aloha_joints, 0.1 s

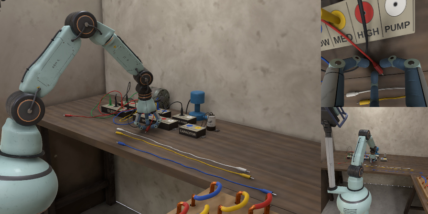R joints 16 23 103 17 35 103, 495 -114 15, 18 6 -98, -65 -74 -17, 27, tips 0 -22 132, 19 11 133, -19 11 133. Torso joints 134. Base. Camera -681 -1248 560, 72 64 -26, 67 -74 -1
[0.274, 0.393, 1.803, 0.288, 0.608, 1.806, 0.19, 0.000, -0.022, 0.132, 0.019, 0.011, 0.133, -0.019, 0.011, 0.133, 0.134, 0.000, 0.000, 0.000]

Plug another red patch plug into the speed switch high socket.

[0.273, 0.401, 1.810, 0.295, 0.591, 1.800, 0.19, 0.000, -0.022, 0.132, 0.019, 0.011, 0.133, -0.019, 0.011, 0.133, 0.134, 0.000, 0.000, 0.000]
